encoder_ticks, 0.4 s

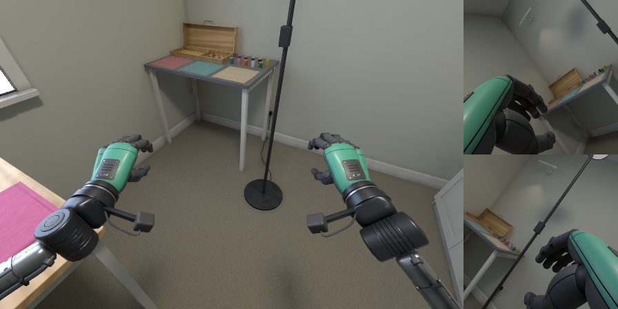R joints -4 32 -7 135 -14 -33 42, 524 -199 954, 78 8 -62, 62 6 78, 44, tips 15 17 124, 21 77 126, 4 76 126, -12 77 122, -27 79 109. L joints 5 58 -20 135 -30 -42 78, 526 204 954, 78 -7 -62, -62 7 -78, 28, tips 15 -25 124, 21 -68 125, 4 -68 125, -12 -69 122, -27 -71 109. Torso joints 221. Base. Head 0 32. Camera 157 -1 1280, 76 0 -65, 0 -100 0
2007,2417,1968,3586,1885,1667,2530,44,15,17,124,21,77,126,4,76,126,-12,77,122,-27,79,109,2103,2712,1819,3581,1712,1567,2937,28,15,-25,124,21,-68,125,4,-68,125,-12,-69,122,-27,-71,109,221,0,0,2048,2048,2408

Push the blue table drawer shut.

2007,2417,1968,3586,1884,1667,2530,44,15,17,124,21,77,126,4,76,126,-13,77,122,-27,79,109,2101,2713,1820,3581,1711,1567,2939,28,15,-25,125,21,-69,125,4,-67,125,-12,-69,122,-27,-70,109,221,29,-6,2059,2047,2407
